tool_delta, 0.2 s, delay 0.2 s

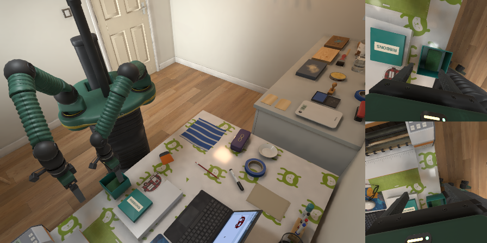R -514 799 479, -2 100 -1, -77 -1 64, 110. L -397 899 622, 0 100 0, -76 0 65, 77. Base. Camera 1026, -4 67 74, 100 6 0

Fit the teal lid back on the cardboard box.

R461420552501501500500 L471422498500498500516 B500500500
